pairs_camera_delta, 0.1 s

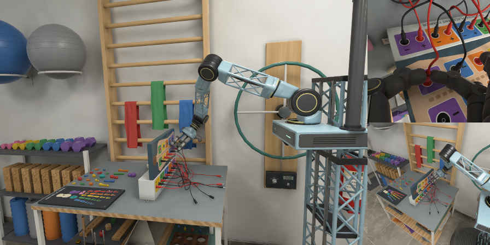R -39 183 1605, -59 79 -14, -15 -27 -95, 4, tips 0 -16 158, 30 94 176, 0 12 160, -30 95 176. Camera 1394, -4 -99 -15

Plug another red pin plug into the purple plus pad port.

position x=-2 y=+0 z=+1 rotation rx=+0.0 ry=-0.5 rz=+0.4 grip=-4 thumb thumb_x=+0 thumb_y=+10 thumb_z=-6 index index_x=+0 index_y=+0 index_z=+0 middle middle_x=+0 middle_y=-16 middle_z=-10 ring ring_x=+0 ring_y=-1 ring_z=+1
